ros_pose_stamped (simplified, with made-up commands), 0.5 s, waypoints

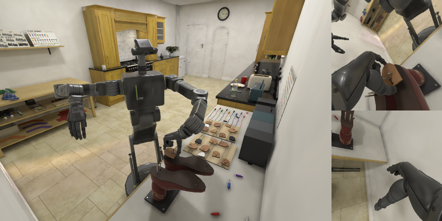R 299 -399 325, 0 0 -100, 100 1 0, 96, tips 15 -12 123, 21 106 124, 4 106 125, -13 107 122, -28 104 102. L 508 19 231, 11 -21 -97, 86 51 -1, 48, tips 15 -4 125, 15 -88 126, 6 -45 63, -10 -43 56, -22 -42 51. Base. Camera 1094 -216 778, -85 30 -44, 34 94 0
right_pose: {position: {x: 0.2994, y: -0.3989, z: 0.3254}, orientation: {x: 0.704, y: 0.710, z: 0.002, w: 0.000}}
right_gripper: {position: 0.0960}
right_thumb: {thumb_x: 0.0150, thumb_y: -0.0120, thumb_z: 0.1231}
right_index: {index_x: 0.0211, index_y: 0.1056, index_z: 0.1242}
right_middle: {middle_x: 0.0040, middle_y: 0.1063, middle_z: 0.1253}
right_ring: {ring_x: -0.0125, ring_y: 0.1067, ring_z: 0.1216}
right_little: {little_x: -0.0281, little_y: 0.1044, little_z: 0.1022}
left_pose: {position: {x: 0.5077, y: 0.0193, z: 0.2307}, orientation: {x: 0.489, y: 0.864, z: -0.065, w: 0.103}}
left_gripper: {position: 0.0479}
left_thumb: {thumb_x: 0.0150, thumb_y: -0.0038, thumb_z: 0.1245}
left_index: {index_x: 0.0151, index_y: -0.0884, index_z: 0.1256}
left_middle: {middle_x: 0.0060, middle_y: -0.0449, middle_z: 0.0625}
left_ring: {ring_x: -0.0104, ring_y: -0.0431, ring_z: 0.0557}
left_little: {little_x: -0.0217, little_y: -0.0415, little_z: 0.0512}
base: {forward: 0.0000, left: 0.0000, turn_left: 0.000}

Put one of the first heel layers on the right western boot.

right_pose: {position: {x: 0.2995, y: -0.3990, z: 0.3255}, orientation: {x: 0.704, y: 0.710, z: 0.002, w: 0.000}}
left_pose: {position: {x: 0.5076, y: 0.0199, z: 0.2073}, orientation: {x: 0.489, y: 0.864, z: -0.065, w: 0.104}}
left_gripper: {position: 0.0325}
left_thumb: {thumb_x: 0.0153, thumb_y: -0.0113, thumb_z: 0.1247}
left_index: {index_x: 0.0154, index_y: -0.0811, index_z: 0.1258}
left_middle: {middle_x: 0.0061, middle_y: -0.0450, middle_z: 0.0625}
left_ring: {ring_x: -0.0106, ring_y: -0.0435, ring_z: 0.0554}
left_little: {little_x: -0.0213, little_y: -0.0415, little_z: 0.0512}
